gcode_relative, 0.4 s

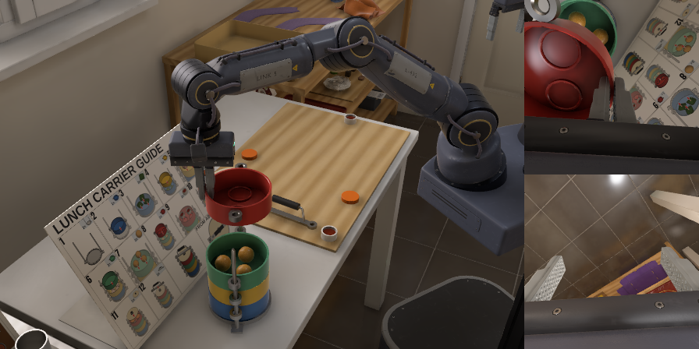R 403 -305 279, 0 0 -100, 0 100 0, 110. L 127 782 272, 0 -1 -100, 51 86 0, 4. Base. Camera -680 1099 918, 72 -39 -58, -48 -88 -1

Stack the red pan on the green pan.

T1 G91 G1 X-0.3 Y-0.3 Z0.0
T2 G91 G1 X-13.6 Y13.5 Z-2.3 A0.0 B0.4 C-0.2 S0.5
